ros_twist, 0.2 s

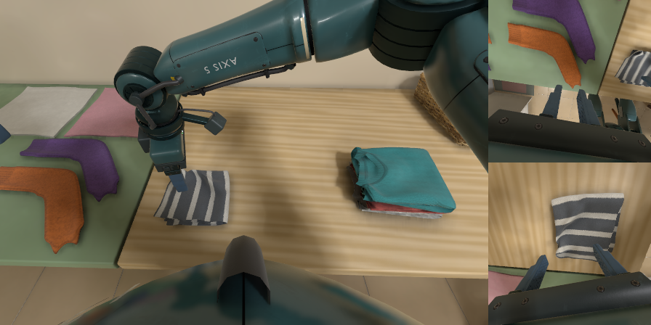R 414 129 75, 14 2 -99, -97 -19 -14, 82. L 360 372 213, -1 1 -100, -9 -100 -1, 28. Base. Head 0 48. Camera 108 0 430, 67 0 -74, 0 -100 0

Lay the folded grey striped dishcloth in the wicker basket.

right_twist: {linear: {x: -0.006, y: -0.036, z: 0.016}, angular: {x: -0.05, y: 0.03, z: 0.54}}
right_gripper: {position: 0.076}
left_twist: {linear: {x: 0.000, y: 0.000, z: 0.000}, angular: {x: 0.00, y: 0.00, z: 0.00}}
left_gripper: {position: 0.028}
cmd_vel: {linear: {x: 0.000, y: 0.000}, angular: {z: 0.00}}
head: {pan: 0.00, tilt: 0.00}
